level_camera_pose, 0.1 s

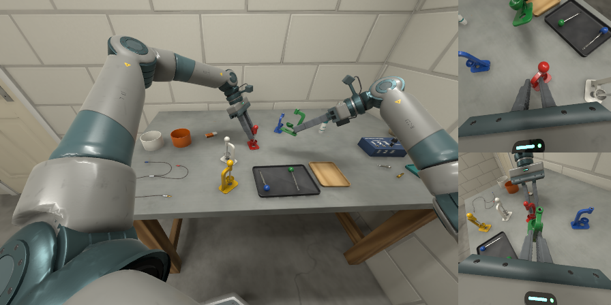R 272 309 533, -71 63 30, 57 29 77, 9. L 107 388 614, 45 86 -23, -45 0 -89, 22. Camera 1285, 0 63 78, 100 0 0
R568577383429563530557529577009 L527597403545586477455500411022

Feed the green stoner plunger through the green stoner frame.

R568577383428563530557529577000 L524592405545587479456501410022
